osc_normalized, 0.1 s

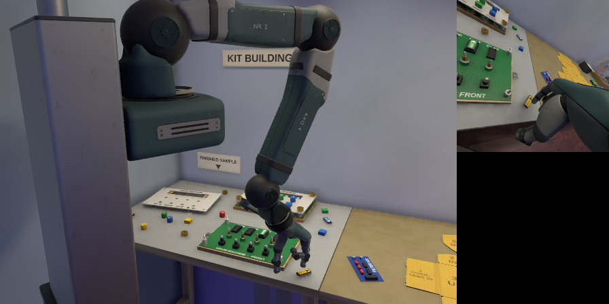R 369 -32 43, -9 3 -100, 98 -18 -9, 41, tips 15 8 124, 15 85 125, 7 44 74. Base. Camera -223 -601 550, 56 79 -26, 81 -58 -1

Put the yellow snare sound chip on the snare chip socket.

[0.013, -0.008, -0.002, 0.001, -0.042, -0.017, 0.13, 0.000, 0.000, 0.000, 0.000, 0.000, 0.000, 0.000, 0.000, 0.000, 0.000, 0.000, 0.000]
